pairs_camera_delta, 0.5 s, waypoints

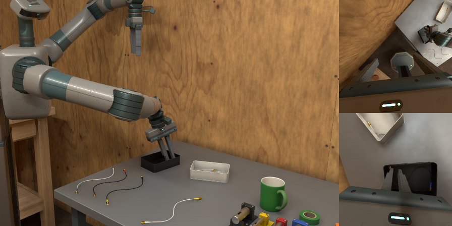R 6 206 1595, 30 92 26, -85 38 -36, 18. L -165 -296 1760, -1 97 25, 27 25 -93, 128. Camera 625, 1 -97 -25

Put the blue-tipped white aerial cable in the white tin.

R: position x=-13 y=-76 z=-23 rotation rx=+0.1 ry=+0.6 rz=+1.4 grip=+1 | L: position x=+0 y=+0 z=+0
